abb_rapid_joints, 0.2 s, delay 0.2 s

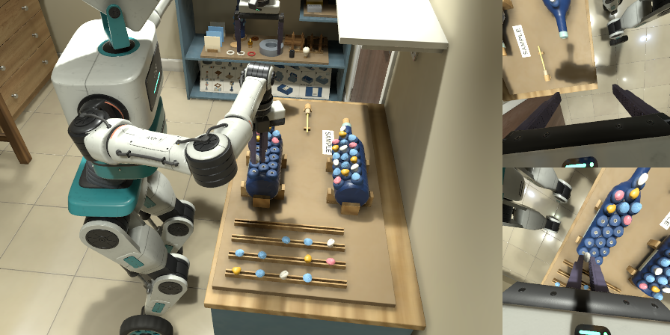R joints 102 31 -93 107 -79 91 -30, 415 -104 186, -1 -1 -100, 96 26 -1, 15. L joints 129 66 -116 99 106 -98 114, 431 383 253, 0 0 -100, -99 12 0, 128. Torso joints 340. Base. Camera 385 -976 988, 1 72 -69, 100 -1 0
T_ROB_R: MoveAbsJ [102.2,31.5,-93.3,106.6,-79.0,90.6,-30.5], vmax, fine, tool0;
T_ROB_R: g_MoveTo 14.8;
T_ROB_L: MoveAbsJ [129.1,66.0,-116.2,99.2,106.3,-97.7,113.7], vmax, fine, tool0;
T_ROB_L: g_MoveTo 128.0;
Set_torso [339.7];
Set_base [0.0,0.0,0.0];

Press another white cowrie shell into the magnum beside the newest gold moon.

T_ROB_R: MoveAbsJ [102.0,16.4,-94.3,93.0,-78.7,88.5,-7.6], vmax, fine, tool0;
T_ROB_R: g_MoveTo 0.0;
T_ROB_L: MoveAbsJ [129.1,66.1,-116.2,99.3,106.3,-97.6,113.7], vmax, fine, tool0;
Set_base [0.2,0.0,0.0];
